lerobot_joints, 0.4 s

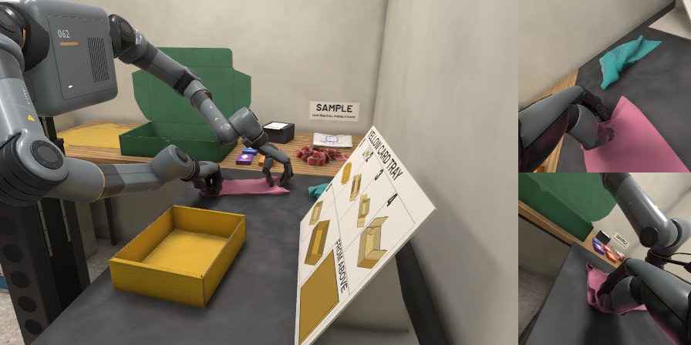R joints 34 37 -86 106 -3 -18 47, 381 125 17, 12 35 -93, 32 87 37, 0, tips 17 44 122, 24 52 125, 6 49 124, -13 48 121. L joints 30 54 -62 102 17 -61 81, 576 218 16, -2 -1 -100, -97 -23 2, 15, tips 17 -33 123, 25 -64 124, 6 -66 124, -14 -61 121. Torso joints 704. Base. Camera 680 -813 444, -14 92 -35, 99 16 1
{"right_j1.pos": 34.2, "right_j2.pos": 37.4, "right_j3.pos": -85.8, "right_j4.pos": 106.1, "right_j5.pos": -3.1, "right_j6.pos": -18.1, "right_j7.pos": 46.6, "right_grip.pos": 0, "right_thumb_x.pos": 16.5, "right_thumb_y.pos": 44.2, "right_thumb_z.pos": 122.0, "right_index_x.pos": 24.0, "right_index_y.pos": 52.5, "right_index_z.pos": 124.7, "right_middle_x.pos": 5.6, "right_middle_y.pos": 48.8, "right_middle_z.pos": 124.2, "right_ring_x.pos": -12.6, "right_ring_y.pos": 48.0, "right_ring_z.pos": 120.9, "left_j1.pos": 30.1, "left_j2.pos": 54.5, "left_j3.pos": -61.6, "left_j4.pos": 102.3, "left_j5.pos": 16.8, "left_j6.pos": -61.2, "left_j7.pos": 81.1, "left_grip.pos": 16, "left_thumb_x.pos": 17.4, "left_thumb_y.pos": -32.7, "left_thumb_z.pos": 122.7, "left_index_x.pos": 25.0, "left_index_y.pos": -63.6, "left_index_z.pos": 124.1, "left_middle_x.pos": 5.6, "left_middle_y.pos": -65.7, "left_middle_z.pos": 124.3, "left_ring_x.pos": -13.9, "left_ring_y.pos": -61.5, "left_ring_z.pos": 121.0, "t1.pos": 703.7, "forward.pos": 0.0, "left.pos": 0.0, "turn_left.pos": 0.0}

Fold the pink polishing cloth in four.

{"right_j1.pos": 34.2, "right_j2.pos": 37.3, "right_j3.pos": -85.8, "right_j4.pos": 105.8, "right_j5.pos": -3.1, "right_j6.pos": -18.0, "right_j7.pos": 46.6, "right_grip.pos": 0, "right_thumb_x.pos": 19.0, "right_thumb_y.pos": 58.4, "right_thumb_z.pos": 116.0, "right_index_x.pos": 23.0, "right_index_y.pos": 42.5, "right_index_z.pos": 120.4, "right_middle_x.pos": 5.6, "right_middle_y.pos": 43.9, "right_middle_z.pos": 121.5, "right_ring_x.pos": -13.0, "right_ring_y.pos": 47.9, "right_ring_z.pos": 120.9, "left_j1.pos": 29.9, "left_j2.pos": 54.6, "left_j3.pos": -61.7, "left_j4.pos": 102.7, "left_j5.pos": 16.6, "left_j6.pos": -61.4, "left_j7.pos": 81.3, "left_grip.pos": 19, "left_thumb_x.pos": 17.4, "left_thumb_y.pos": -29.6, "left_thumb_z.pos": 123.5, "left_index_x.pos": 25.0, "left_index_y.pos": -64.2, "left_index_z.pos": 124.0, "left_middle_x.pos": 5.6, "left_middle_y.pos": -65.3, "left_middle_z.pos": 124.5, "left_ring_x.pos": -13.9, "left_ring_y.pos": -59.9, "left_ring_z.pos": 121.0, "t1.pos": 703.5, "forward.pos": -0.1, "left.pos": 0.0, "turn_left.pos": 0.0}
